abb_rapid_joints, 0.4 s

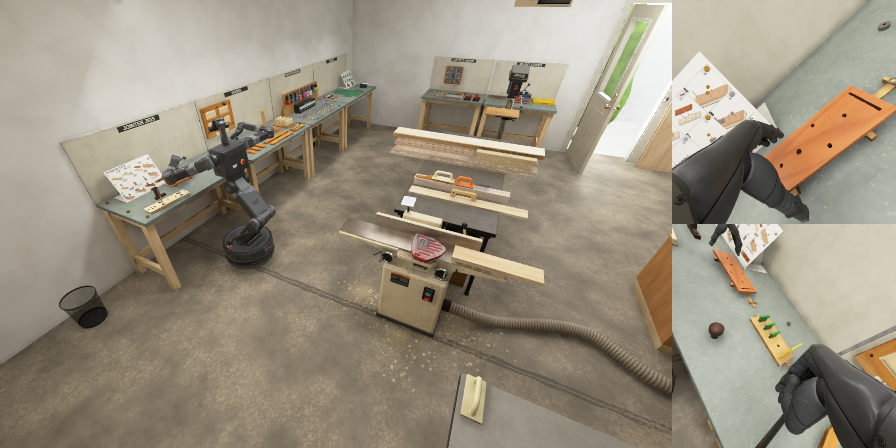R joints 80 104 -69 117 107 -62 -16, 338 -431 1066, 0 0 -100, 88 47 0, 0, tips 21 44 80, 17 48 125, 6 44 75, -10 40 67, -22 38 60. L joints 68 43 -70 101 47 -73 51, 547 179 945, 0 0 -100, -100 9 0, 96, tips 15 12 123, 21 -105 124, 4 -106 125, -13 -107 122, -28 -104 102. Torso joints 320. Base. Camera -1995 1817 2289, 37 -71 -59, -89 -45 -1
T_ROB_R: MoveAbsJ [79.8,104.1,-68.9,116.9,107.1,-61.9,-16.4], vmax, fine, tool0;
T_ROB_R: g_MoveTo 0.0;
T_ROB_R: Set_thumb [21.3,44.4,80.0];
T_ROB_R: Set_index [17.1,48.4,124.7];
T_ROB_R: Set_middle [6.2,43.8,74.6];
T_ROB_R: Set_ring [-9.8,40.4,66.6];
T_ROB_R: Set_little [-22.2,38.3,60.1];
T_ROB_L: MoveAbsJ [68.4,43.4,-69.6,100.9,46.6,-72.7,51.2], vmax, fine, tool0;
T_ROB_L: g_MoveTo 96.0;
T_ROB_L: Set_thumb [14.8,11.7,123.1];
T_ROB_L: Set_index [21.2,-105.4,124.2];
T_ROB_L: Set_middle [3.8,-106.0,124.9];
T_ROB_L: Set_ring [-12.9,-107.2,122.0];
T_ROB_L: Set_little [-27.9,-104.4,102.2];
Set_torso [319.8];
Set_base [0.0,0.0,0.0];

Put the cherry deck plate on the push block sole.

T_ROB_R: MoveAbsJ [79.9,104.1,-68.7,117.0,107.1,-62.1,-16.3], vmax, fine, tool0;
T_ROB_R: Set_thumb [21.4,44.4,80.4];
T_ROB_R: Set_index [17.6,48.5,124.6];
T_ROB_R: Set_middle [6.3,43.7,75.0];
T_ROB_R: Set_ring [-9.7,40.3,66.9];
T_ROB_R: Set_little [-22.2,38.3,60.0];
T_ROB_L: MoveAbsJ [69.4,31.3,-72.5,88.3,40.8,-72.8,56.7], vmax, fine, tool0;
T_ROB_L: g_MoveTo 95.8;
T_ROB_L: Set_thumb [14.8,12.0,123.5];
T_ROB_L: Set_index [20.7,-105.4,124.4];
T_ROB_L: Set_middle [4.0,-106.6,124.7];
T_ROB_L: Set_ring [-12.9,-106.6,121.9];
T_ROB_L: Set_little [-27.8,-104.4,102.1];
